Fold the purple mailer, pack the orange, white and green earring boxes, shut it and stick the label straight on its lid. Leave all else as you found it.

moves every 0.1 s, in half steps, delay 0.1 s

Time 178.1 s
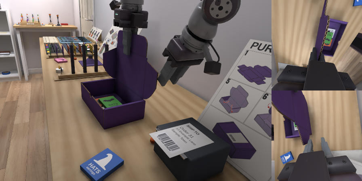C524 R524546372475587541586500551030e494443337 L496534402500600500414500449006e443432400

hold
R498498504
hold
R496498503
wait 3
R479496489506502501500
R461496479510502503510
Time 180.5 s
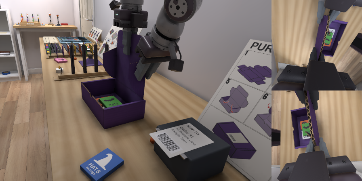C524 R507546380473585545586500551020e490436342 L496534402500600500414500449006e443432400

R498498504
R498498504
hold
hold
L498498499501498498534
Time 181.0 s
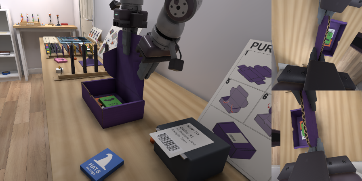C524 R508546381473585545586500550007e490437343 L496534402500600500413499450006e443432400

L498496499
hold
L498494499
L502476492
L508458481500500496500
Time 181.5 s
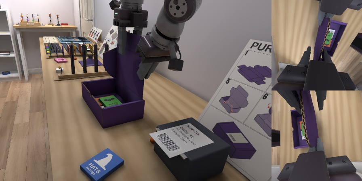C524 R507546381474585545586500550007e490437343 L496533401500600500414500450040e443432400

L511448476
L510440478499500493490
L505422487499500488500
L500408496501500485481
L510426507500500487500
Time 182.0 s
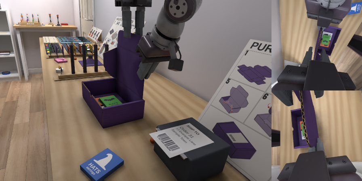C524 R507546381473585545587500550007e490436343 L499517397507600501414507450020e439422397

L521460516501500489500
L535492524
L543512526500500500510
L532540520499500506500
L517556511499500511500
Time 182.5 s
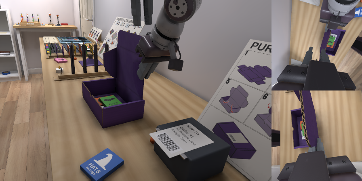C524 R507546381474585545587500550007e490437343 L507511401513599501414511450030e438419399

L503542504500500509500
L497516501500500504500
L496500500
hold
hold
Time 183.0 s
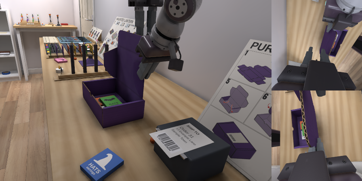C524 R507546381474585546587500550007e490436343 L508519402507600501414506450030e443429400

hold
hold
hold
L496498503
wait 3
L485504490500504500500
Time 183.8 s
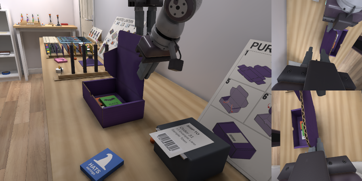C524 R507546381474585546587500550007e490437343 L508519403507600501414506450030e443429400

L474508481500508500510
L472506480499506502500
L477504488500502504511
L480508491499500506500
L477514492499500506505
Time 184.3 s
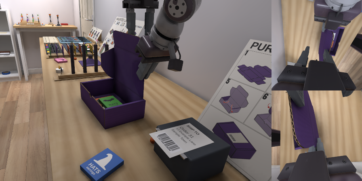C524 R507546381474585545586500551007e490437343 L504520399505600500412505453050e442427398

L477522492501500507500
L477530492501500507500
L479536493
L482536495501500503500
L485536499
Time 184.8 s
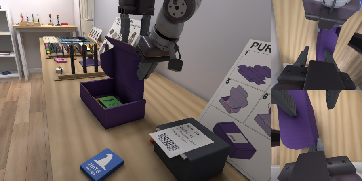C524 R507546381474585546586500550007e490437343 L500524396501600499412501453055e442428397

L487534500502500501484
L483530493
R496498500502500501517 L482526488501500498489
R498498499500504500500 L486522488
R500498496500506500538 L496518495
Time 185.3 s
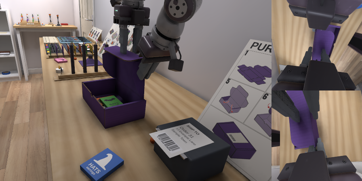C524 R507546381474585546587500550023e490437343 L496532394499600499412499453033e443431396

R501498494500506500500 L502512501
R500500491500502500513 L502508501
R507500483
R512498474
R517498464
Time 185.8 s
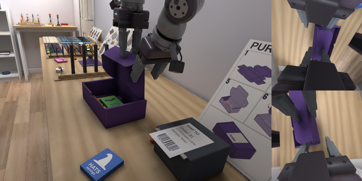C524 R509546378475585547588500547060e491436341 L497534394499600500412499453033e443432395

R521500457500500500480 L498504499501500498500
R521508461 L489506494503500495500
R521522475499500502460 L479510489503500490500
R531544501496500503470 L469514486503500490500
R539562525493500505480 L465518485503500490503
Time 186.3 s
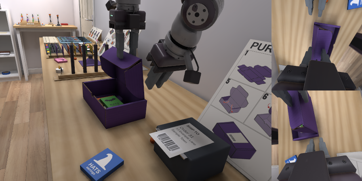C524 R515549370474585546588501548009e494440334 L494535392503600502412504453033e442430394

R517574544491500504500 L462524486506500489500
R487576552491502504500 L460530485507500488500
R462558557493502505500 L462532486508500486500
R451534557494500506500 L464534487510500482503
R453514545 L469538490508502481500
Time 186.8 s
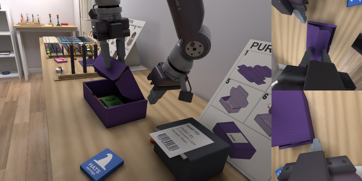C524 R515566381469586540588509547000e493460342 L486541388513599508413515453039e438428389

R460504528 L472542489507502483500
R473500513 L481542490506500485500
L489540492506500485500
L491536495507500488500
L494534499506500489504
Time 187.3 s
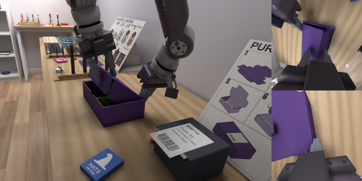C524 R509567386469587540588509547000e491460348 L480551385527595514416530455040e431435384

L496530500
L497524501501502498507
R493500501 L497522501499500502500
L496520498498500504506
L497520501498500504500
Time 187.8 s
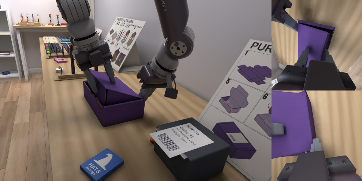C524 R509567386469586540588510547000e491460348 L479558385529594516417533456056e427443383

L499516502498500504500
L501510503499500502497
hold
hold
hold
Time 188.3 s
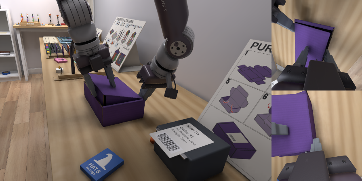C524 R509567386469586540588510547000e491460348 L479560384528595515416532456055e429445383

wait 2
L489502494496500507507
L480502491493500512517
L475504491493498512500
L478504490493498512500
L481512494492500514500
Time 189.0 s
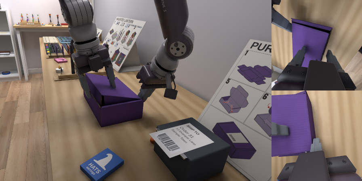C524 R508567386469586540588510547000e491460348 L476561383522597512415525454072e432443383

L488516498493500512500
L493520501495500509500
L495518502498500504503
L496514500
L496508500
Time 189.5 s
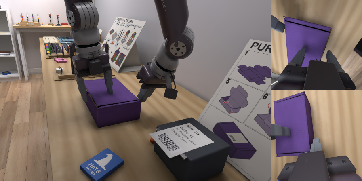C524 R508567386469586540588510547000e491460348 L474565382514599507413516454074e439444383

hold
hold
hold
hold
hold
R520462484497500496520 L499464506
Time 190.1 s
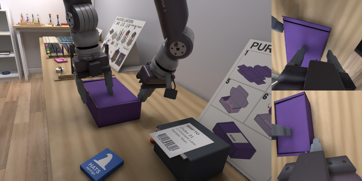C524 R508567386469586540588510547000e491460348 L474565382514599508413516453075e439445383

R544428465496500491500 L503426515498500504495
R549410447493500483500 L507410533497500505500
R536412438489498478540 L504420552495500509500
R513406443480498478540 L502426567493500512500
R489400453470498479520 L501432573493500512500
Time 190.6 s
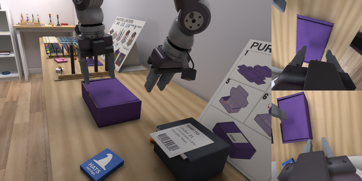C524 R517552376478591536588503547050e492443343 L475550388511599506412512453070e440430388

R473394462465498481500 L502434576495500513500
R467392468465500481500 L501434578496500512500
R465392468464500483500 L501434578496500507500
R467400468467500485500 L498438579498500504500
R479434480478498490500 L496440579
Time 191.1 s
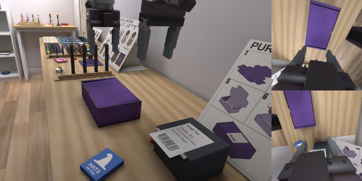C524 R512526366496599510588499547070e478412344 L475533408501600500412501453070e437418404

R490474493 L496440579
L496440582
L497446576
R498498499 L498464549
L497484519
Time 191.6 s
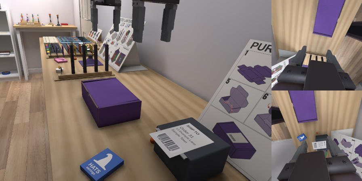C524 R510517364500600500588500547070e472405344 L474519428501600499412500453070e430409415

L496496503502500501500
hold
hold
hold
hold
